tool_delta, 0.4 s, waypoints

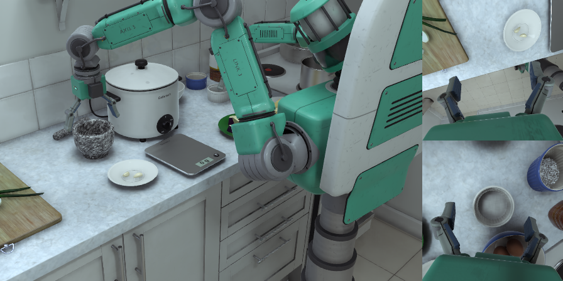R 54 791 1917, -34 94 3, 11 0 99, 116. L -298 627 1231, 0 100 0, 78 0 63, 116. Base. Camera 860, 1 48 88, 100 -2 0

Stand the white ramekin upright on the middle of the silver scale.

R501501552500501500500 L500500500 B500500500
